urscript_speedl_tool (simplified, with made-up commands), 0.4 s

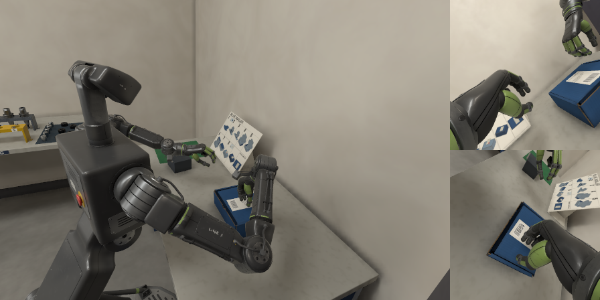R 116 614 763, 6 99 -13, -39 14 91, 32, tips 15 23 124, 21 71 126, 4 71 125, -12 70 121, -28 72 109. L -41 589 1016, 71 71 -2, -71 71 2, 21, tips 15 -29 124, 24 -65 125, 6 -64 125, -10 -40 66, -22 -39 59. Base. Camera 1569, 2 45 89, 100 -5 0

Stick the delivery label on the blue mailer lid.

right: speedl(in_tool([-0.034, -0.201, 0.002, 0.00, 0.00, 0.00]), a=5)
right: rq_move(170)
right: set_thumb([0.000, 0.000, 0.000])
right: set_index([0.000, 0.000, 0.000])
right: set_middle([0.000, 0.000, 0.000])
right: set_ring([0.000, 0.000, 0.000])
right: set_little([0.000, 0.000, 0.000])
left: speedl(in_tool([0.002, -0.002, 0.001, 0.00, 0.00, 0.00]), a=5)
left: rq_move(200)
left: set_thumb([0.000, 0.000, 0.000])
left: set_index([0.000, 0.000, 0.000])
left: set_middle([0.000, 0.000, 0.000])
left: set_ring([0.000, 0.000, 0.000])
left: set_little([0.000, 0.000, 0.000])
set_base([0.000, 0.000, 0.000])
